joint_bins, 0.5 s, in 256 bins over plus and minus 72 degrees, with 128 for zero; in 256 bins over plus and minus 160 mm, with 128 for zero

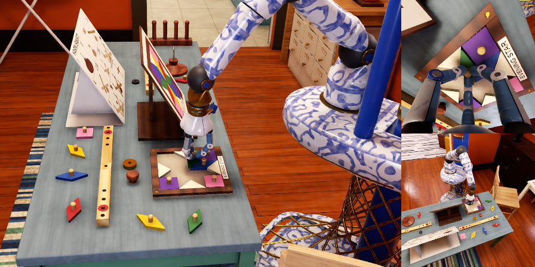R joints -60 47 -1 98 -5 35 -94, 320 404 39, 7 -1 -100, -92 39 -7, 8, tips 0 -13 145, 10 6 145, -10 6 144. Torso joints 518. Base. Camera -387 1296 834, 51 -67 -54, -78 -63 4

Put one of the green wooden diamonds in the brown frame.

128 129 128 129 127 127 127 0 128 128 128 128 128 128 128 128 128 128 128 128 128
